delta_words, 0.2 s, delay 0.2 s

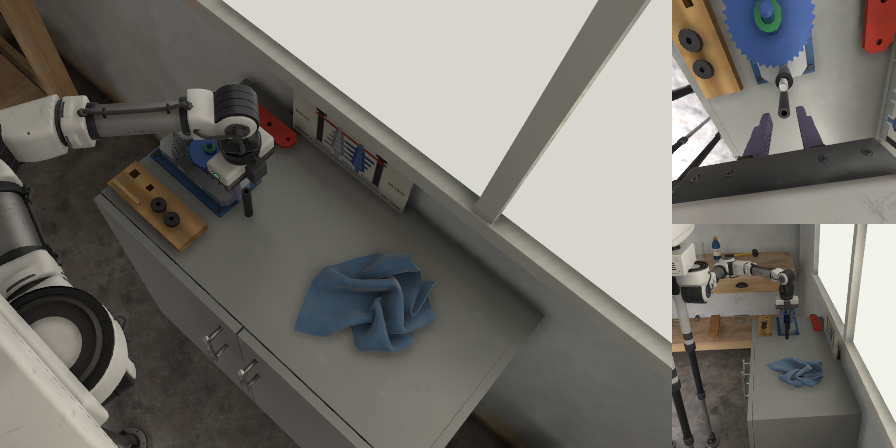R -95 970 544, 0 100 0, 66 0 75, 34. Base. Camera 1081, 7 90 44, 100 -7 0

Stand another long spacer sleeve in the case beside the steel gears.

R left 1 down 32 near 1
